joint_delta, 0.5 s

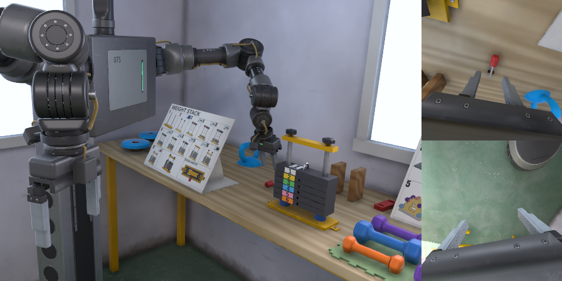R joints -13 109 8 117 -76 14 122, 353 -550 1015, 0 0 -100, 0 100 0, 110. L joints 100 40 -130 108 -68 -19 -142, 504 399 855, 17 31 -94, -87 49 0, 47. Torso joints 742. Base. Camera 754 -1021 1308, -32 91 -25, 94 34 3

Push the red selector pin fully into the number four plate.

R499499500499501499499500 L448507526485495451494500
